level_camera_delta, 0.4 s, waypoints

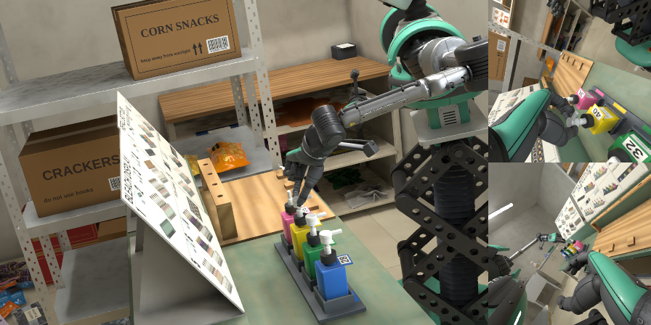R 286 523 1657, 45 1 -89, -89 1 -45, 51, tips 15 14 124, 24 80 126, 6 80 125, -10 40 66, -21 39 60. L 34 530 1166, -43 90 -3, 0 -4 -100, 13, tips 14 -30 124, 24 -54 125, 6 -61 125, -10 -43 56, -22 -42 51. Base. Camera 707, -6 34 94, 99 17 0

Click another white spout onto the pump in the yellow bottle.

R500500500500500500499t500500500i500500500m499499500r500500500l500500500 L500504500500500500488t504473490i497513494m499514494r500501500l500500500 B500500500
